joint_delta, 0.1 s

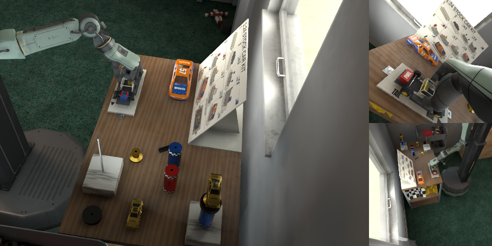R joints -30 -14 113 -22 -68 28, 449 147 833, 2 -9 -100, 100 6 1, 27, tips 20 24 149, 20 86 150, 8 54 76, -13 51 67. Torso joints 734. Camera 760 -844 1850, -5 63 -77, 98 18 9

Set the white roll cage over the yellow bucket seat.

R500500500500500500501t500499500i500500500m500499500r500500500
